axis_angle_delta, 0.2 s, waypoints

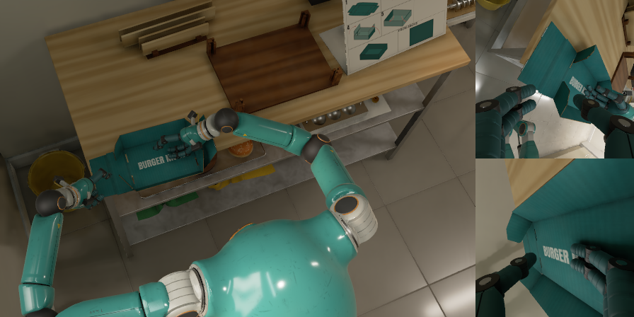R 533 117 38, 19 75 -63, -14 -62 -78, 46, tips 0 -34 146, 12 29 146, -12 29 146. L 469 330 84, 34 -55 -76, 38 -66 65, 50, tips 0 34 146, 12 -34 147, -12 -34 147. Base. Camera -224 311 1642, 37 -22 -90, -39 -92 7

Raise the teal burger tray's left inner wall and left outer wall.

right position: -0.1 0.0 -0.8; rotation: -0.59 0.80 -0.11 0.4; gripper: 4.9; thumb: 0.0 0.0 0.0; index: 0.0 0.3 0.1; middle: 0.0 0.5 0.1
left position: -1.2 1.9 -3.5; rotation: 0.47 0.88 0.11 0.3; thumb: 0.0 0.0 0.0; index: 0.0 0.0 0.0; middle: 0.0 0.0 0.0
base: 0.0 0.0 0.0
